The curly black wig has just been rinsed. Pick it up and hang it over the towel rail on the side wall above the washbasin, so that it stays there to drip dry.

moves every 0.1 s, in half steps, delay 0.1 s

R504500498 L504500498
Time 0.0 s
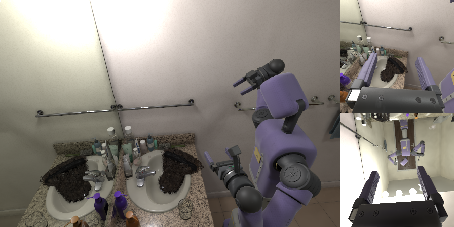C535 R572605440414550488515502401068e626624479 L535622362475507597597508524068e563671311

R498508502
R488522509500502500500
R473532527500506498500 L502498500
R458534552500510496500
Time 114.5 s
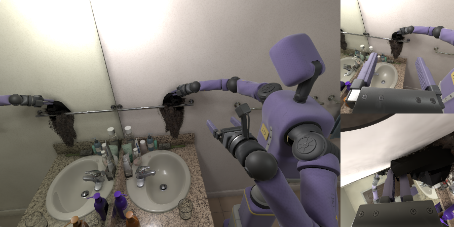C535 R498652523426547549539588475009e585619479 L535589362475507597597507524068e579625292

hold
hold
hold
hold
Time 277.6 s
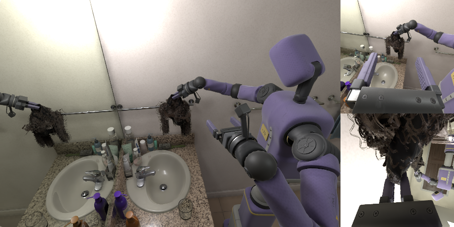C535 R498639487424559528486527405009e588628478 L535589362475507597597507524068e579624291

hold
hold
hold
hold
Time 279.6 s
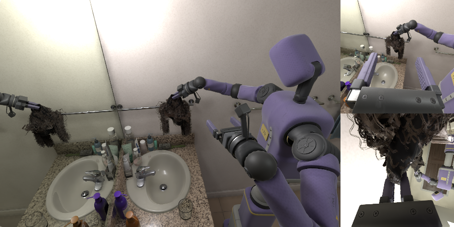C535 R498639487424559528486527405009e588628478 L535589362475507597597507524068e579624291

hold
hold
hold
hold
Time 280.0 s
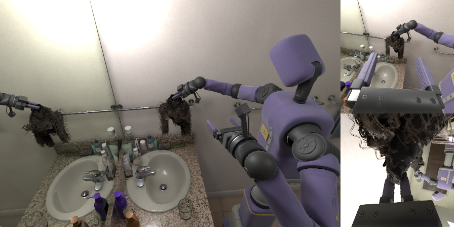C535 R498639487424559528486527405009e588628478 L535589362475507597597507524068e579624291

hold
hold
hold
hold
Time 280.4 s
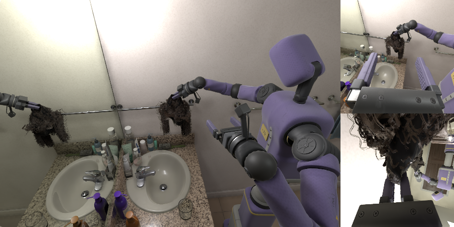C535 R498639487424559528486527405009e588628478 L535589362475507597597507524068e579624291

hold
hold
hold
hold
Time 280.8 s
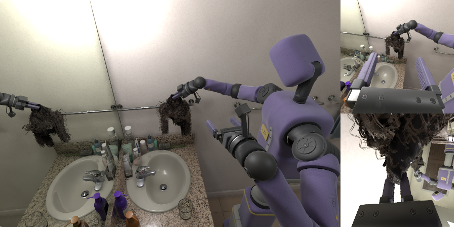C535 R498639487424559528486527405009e588628478 L535589362475507597597507524068e579624291

hold
hold
hold
hold
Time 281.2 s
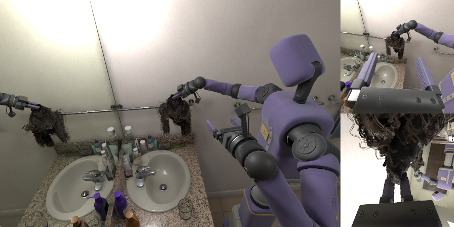C535 R498639487424559528486527405009e588628478 L535589362475507597597507524068e579624291

hold
hold
hold
hold
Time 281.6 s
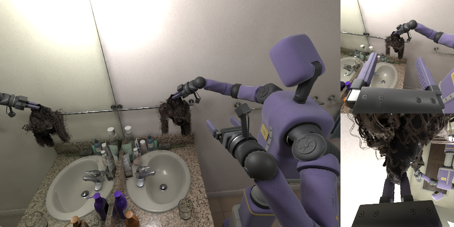C535 R498639487424559528486527405009e588628478 L535589362475507597597507524068e579624291

hold
hold
hold
hold
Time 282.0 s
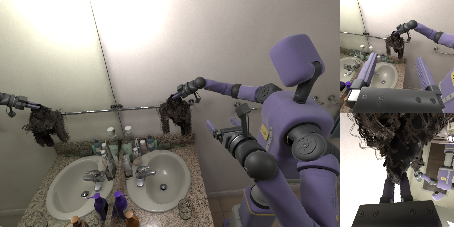C535 R498639487424559528486527405009e588628478 L535589362475507597597507524068e579624291

hold
hold
hold
hold
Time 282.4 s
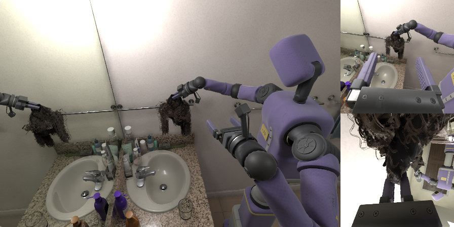C535 R498639487424559528486527405009e588628478 L535589362475507597597507524068e579624291

hold
hold
R504482500510496502500
R504464502518494501500
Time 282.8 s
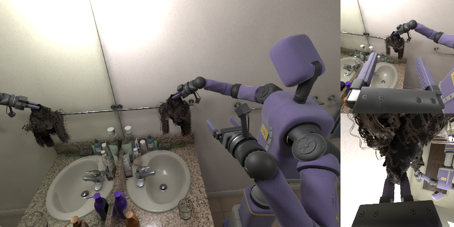C535 R498639487424559528486527405009e588628478 L535589362475507597597507524068e579624291

R504448502526490501500
R502438504532488502500
R500436504534488502500
R500436502534486502500
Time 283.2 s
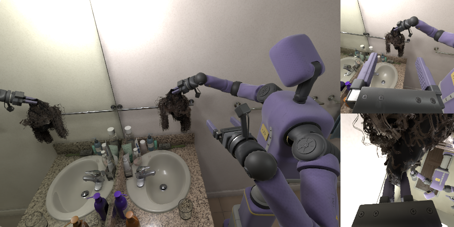C535 R498629488422553533492545411009e588625479 L535589362475507597597507524068e579624291

R502438504532486502500
R502438504532488502500
R500438504534488502500
R500438502534486502500
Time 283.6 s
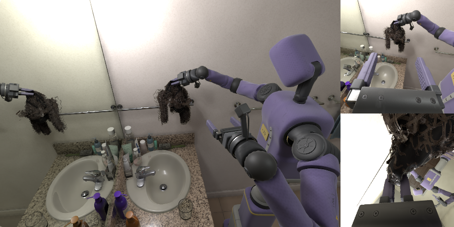C535 R498616489418543537500565424009e587620480 L535589362475507597597507524068e579624291

R502438502534486502500
R502438502534488502500
R502436504534488502500
R500438504534486502500
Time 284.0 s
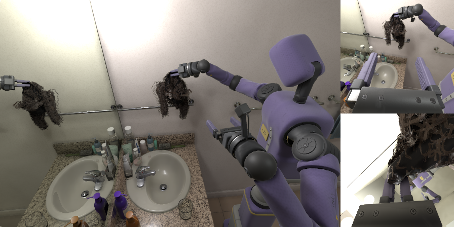C535 R497603491414532538506582444009e586617480 L535589362475507597597507524068e579624291

R500440510534486502500
R501442520534488502500
R499450530532490502500
R500458538528490501500
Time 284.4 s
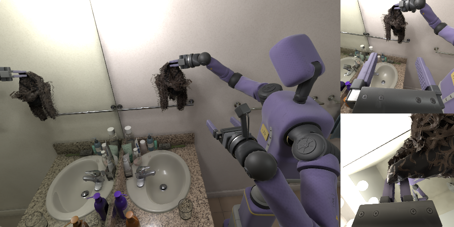C535 R496590494409522536510594467009e585613480 L535589362475507597597507524068e579624291

R500470546522494499500
R500482550518496499500
R500490550514498499500
R503496552512498499500
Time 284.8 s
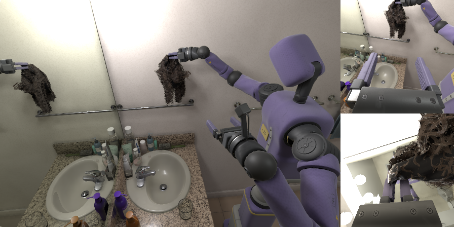C535 R495583504407516534512598484008e583610480 L535589362475507597597507524068e579624291

R503496552512498499500
R500496550510500500500
R500498540508500500500
R501498530508500500500
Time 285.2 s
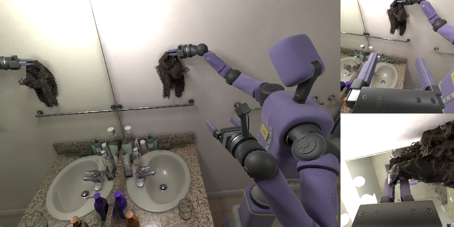C535 R495583517407514534512599492008e580608479 L535589362475507597597507524068e579624291

R505498514
R504496500
hold
hold
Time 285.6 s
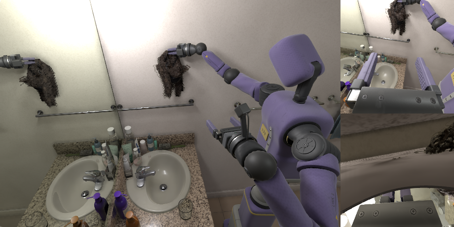C535 R494583521407514535513599495008e578606478 L535589362475507597597507524068e579624291

hold
hold
hold
R506498494
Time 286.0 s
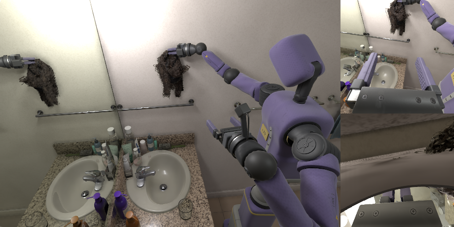C535 R494583521407514535513599495008e578606478 L535589362475507597597507524068e579624291

hold
hold
hold
hold
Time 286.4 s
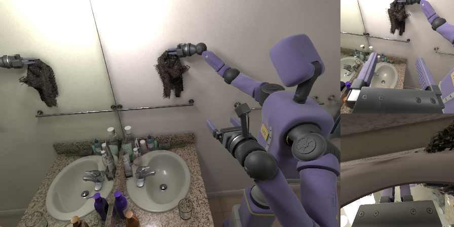C535 R494583521407514535513599495008e578606478 L535589362475507597597507524068e579624291

hold
hold
hold
hold
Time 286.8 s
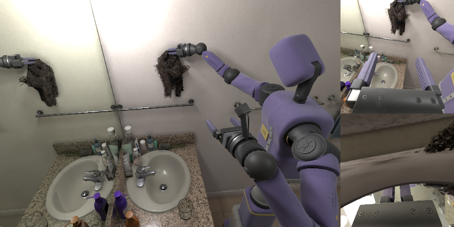C535 R494583521407514535513599495008e578606478 L535589362475507597597507524068e579624291

hold
hold
hold
hold
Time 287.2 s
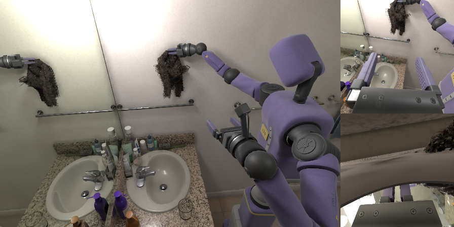C535 R494583521407514535513599495008e578606478 L535589362475507597597507524068e579624291

hold
hold
hold
hold
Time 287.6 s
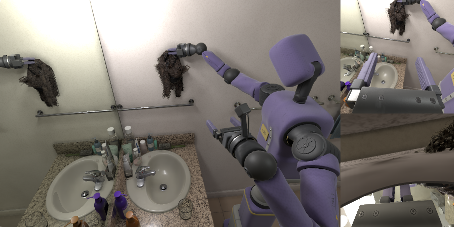C535 R494583521407514535513599495008e578606478 L535589362475507597597507524068e579624291

hold
hold
hold
hold
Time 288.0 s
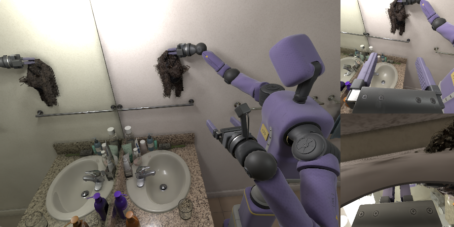C535 R494583521407514535513599495008e578606478 L535589362475507597597507524068e579624291

hold
hold
hold
hold
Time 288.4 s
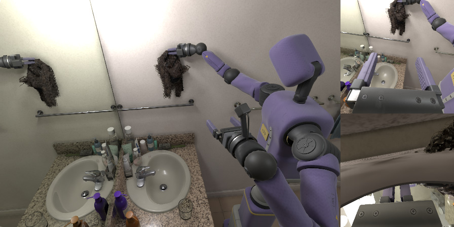C535 R494583521407514535513599495008e578606478 L535589362475507597597507524068e579624291

hold
hold
hold
hold
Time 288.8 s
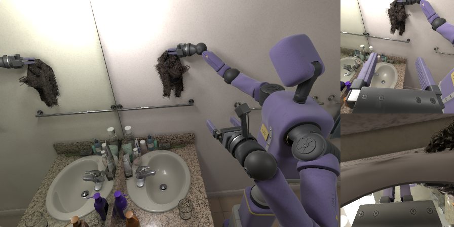C535 R494583521407514535513599495008e578606478 L535589362475507597597507524068e579624291

hold
hold
hold
hold
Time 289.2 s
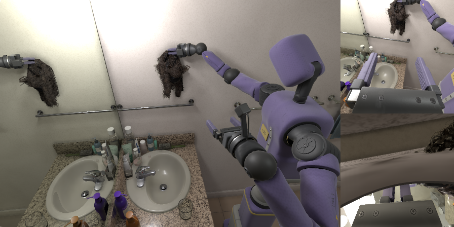C535 R494583521407514535513599495008e578606478 L535589362475507597597507524068e579624291

hold
hold
hold
hold
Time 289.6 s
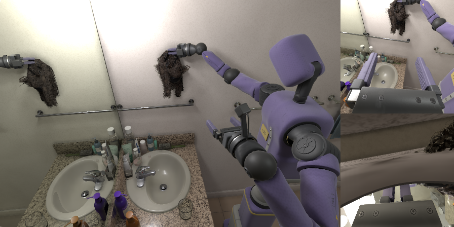C535 R494583521407514535513599495008e578606478 L535589362475507597597507524068e579624291

hold
hold
hold
hold
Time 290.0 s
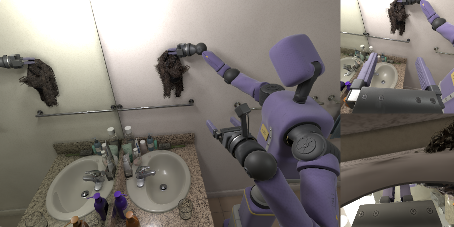C535 R494583521407514535513599495008e578606478 L535589362475507597597507524068e579624291

hold
hold
hold
hold
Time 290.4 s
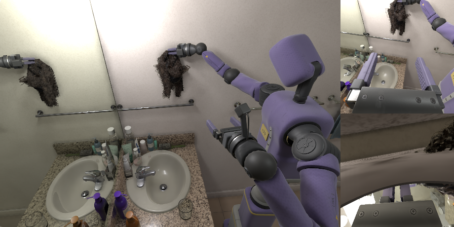C535 R494583521407514535513599495008e578606478 L535589362475507597597507524068e579624291

hold
hold
hold
hold
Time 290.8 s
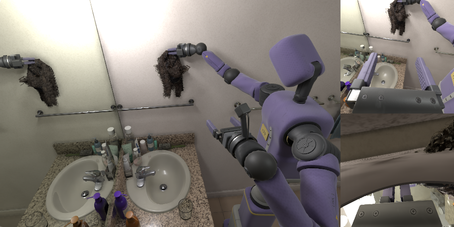C535 R494583521407514535513599495008e578606478 L535589362475507597597507524068e579624291

hold
hold
hold
hold
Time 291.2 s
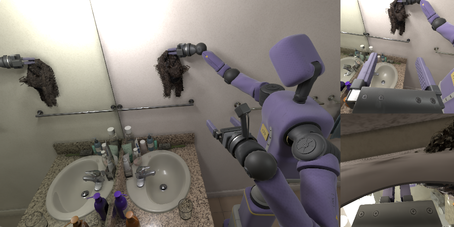C535 R494583521407514535513599495008e578606478 L535589362475507597597507524068e579624291

hold
hold
hold
hold
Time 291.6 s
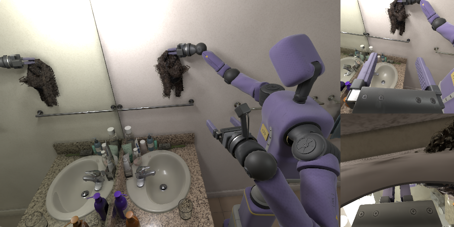C535 R494583521407514535513599495008e578606478 L535589362475507597597507524068e579624291

hold
hold
hold
hold
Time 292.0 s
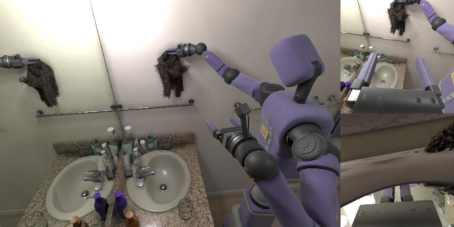C535 R494583521407514535513599495008e578606478 L535589362475507597597507524068e579624291

hold
hold
hold
hold
R506502498500508498500
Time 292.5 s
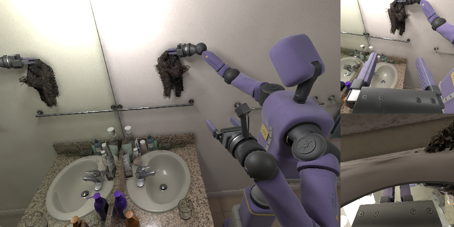C535 R494583521407514535513599495008e578606478 L535589362475507597597507524068e579624291

R506508498500516496500
R506516498498526494500
R508520500496532494500
R508522502496534492500
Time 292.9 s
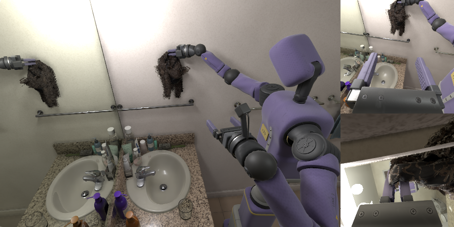C535 R494585521412517545515599492008e579607478 L535589362475507597597507524068e579624291

R508520502496534492500
R508516500496530494500
R510510498498522496500
R508504498500512498500
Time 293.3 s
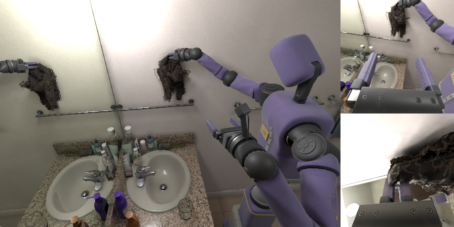C535 R495590522427523564517597485008e576608476 L535589362475507597597507524068e579624291

R506500498500504500500
hold
hold
hold
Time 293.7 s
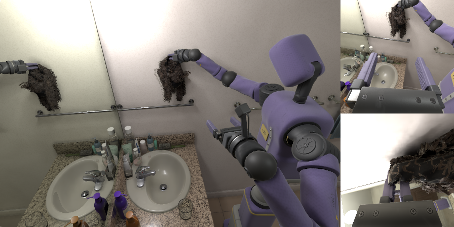C535 R496591522431524568517597484008e575609476 L535589362475507597597507524068e579624291

hold
hold
hold
hold
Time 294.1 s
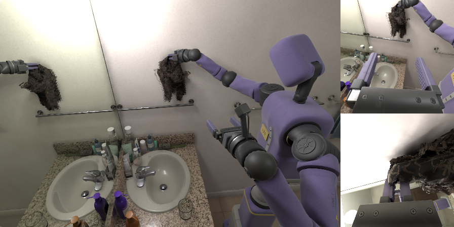C535 R496591522430524568517597484008e575609476 L535589362475507597597507524068e579624291

hold
hold
hold
hold
hold
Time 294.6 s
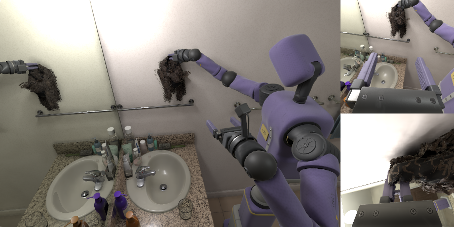C535 R496591522430524568517597484008e575609476 L535589362475507597597507524068e579624291

hold
hold
hold
hold
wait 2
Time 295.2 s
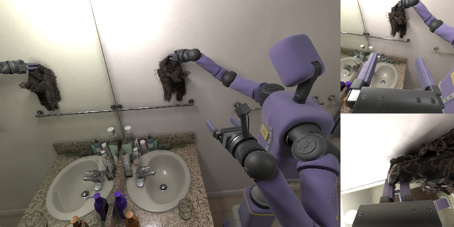C535 R496591522430524568517597484008e575609476 L535589362475507597597507524068e579624291

hold
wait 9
R504512498498500498500
R504526500496500496500
R506536500496500494500
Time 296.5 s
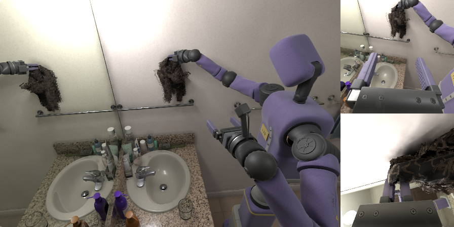C535 R496593523431525567518597483008e575609476 L535589362475507597597507524068e579624291

R506540500494500494500
R504542500494502494500
R504544500494502494500
R504544498494500494500
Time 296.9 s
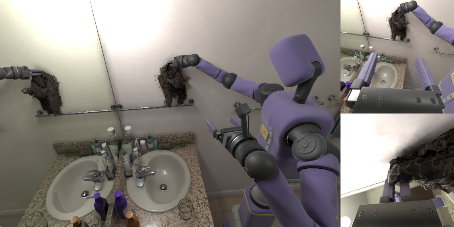C535 R496602523432531567522595479008e577612477 L535589362475507597597507524068e579624291

R506544498496500494500
R506544498496500494500
R506542498494500494500
R506542496494500494500
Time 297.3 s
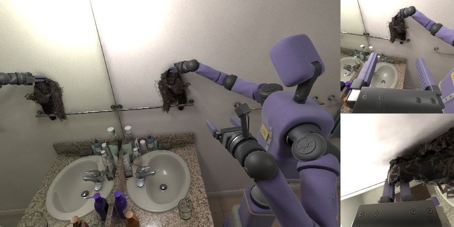C535 R496613523433536565526593475008e578614477 L535589362475507597597507524068e579624291

R506542496496500494500
R504538496496500496500
R504530496496500496500
R504516496
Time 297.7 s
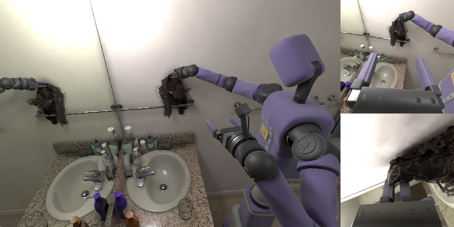C535 R496622523435541564529591471008e579617477 L535589362475507597597507524068e579624291

hold
hold
hold
hold
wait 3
